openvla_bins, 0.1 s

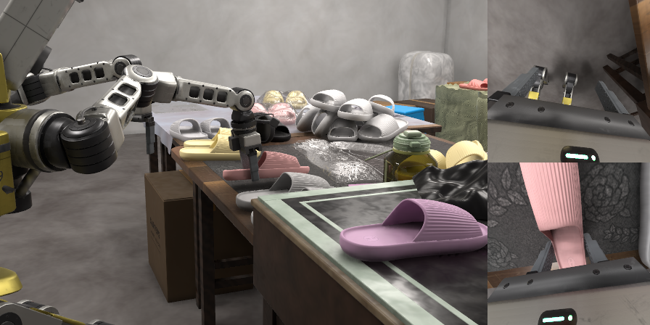R 19 30 1606, 14 94 30, 34 24 -91, 55. L -297 -41 1537, 1 97 24, 89 10 -44, 110. Camera 1153, -1 -97 -24

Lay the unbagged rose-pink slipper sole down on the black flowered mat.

129 132 129 128 128 128 108 128 128 128 128 128 128 255
